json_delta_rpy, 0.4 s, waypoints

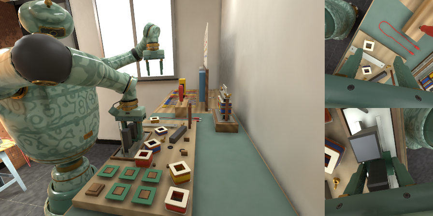R 402 -37 65, 0 1 -100, -100 -1 0, 49. L 419 291 286, 1 0 -100, 93 37 1, 60. Base. Camera 665 -562 348, -24 93 -29, 97 23 -7

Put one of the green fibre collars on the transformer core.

{"right": {"position": {"x": -0.9, "y": 0.1, "z": -0.5}, "rotation": {"roll": 0.0, "pitch": 0.1, "yaw": 0.0}, "grip": 0.55}, "left": {"position": {"x": 0.1, "y": -0.1, "z": -0.1}}, "base": {"forward": 0.0, "left": -0.1, "turn_left": 0.0}}
